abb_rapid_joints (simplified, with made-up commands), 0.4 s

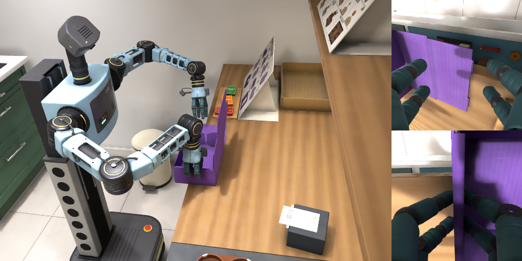R joints 77 35 -77 95 -100 97 149, 491 -127 916, 1 0 -100, 1 100 0, 3, tips 18 -8 130, 19 11 130, -19 11 131, -19 -8 131. L joints 66 81 -72 111 -74 66 115, 444 280 912, 13 -46 -88, 1 89 -46, 67, tips 19 42 131, 19 -42 131, -19 -42 131, -19 42 131. Torso joints 663. Base. Camera 736 -1126 1838, -18 80 -58, 98 18 -6
T_ROB_R: MoveAbsJ [77.5,35.2,-76.6,95.4,-100.1,96.5,149.3], v10, fine, tool0;
T_ROB_R: g_MoveTo 2.8;
T_ROB_R: Set_thumb [18.4,-7.9,129.8];
T_ROB_R: Set_index [18.6,11.2,130.3];
T_ROB_R: Set_middle [-18.6,11.3,131.0];
T_ROB_R: Set_ring [-18.6,-7.7,130.7];
T_ROB_L: MoveAbsJ [65.9,81.4,-72.0,110.8,-73.7,66.5,115.0], v10, fine, tool0;
T_ROB_L: g_MoveTo 67.4;
T_ROB_L: Set_thumb [18.7,41.8,131.2];
T_ROB_L: Set_index [18.6,-41.8,131.2];
T_ROB_L: Set_middle [-18.6,-42.0,131.4];
T_ROB_L: Set_ring [-18.6,41.9,131.3];
Set_torso [662.6];
Set_base [0.0,0.0,0.0];

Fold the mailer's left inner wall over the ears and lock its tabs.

T_ROB_R: MoveAbsJ [77.2,35.0,-76.9,95.0,-100.3,96.3,149.0], v10, fine, tool0;
T_ROB_R: g_MoveTo 0.0;
T_ROB_R: Set_thumb [18.4,11.9,118.4];
T_ROB_R: Set_index [18.6,-21.5,109.2];
T_ROB_R: Set_middle [-18.6,-23.6,107.7];
T_ROB_R: Set_ring [-18.6,24.5,107.5];
T_ROB_L: MoveAbsJ [54.9,87.9,-77.7,97.6,-47.2,57.5,80.5], v200, fine, tool0;
T_ROB_L: g_MoveTo 67.7;
T_ROB_L: Set_thumb [18.7,41.9,131.2];
T_ROB_L: Set_index [18.6,-42.1,131.2];
T_ROB_L: Set_middle [-18.6,-42.2,131.4];
T_ROB_L: Set_ring [-18.6,42.4,131.3];
Set_base [-0.1,-0.1,0.0];
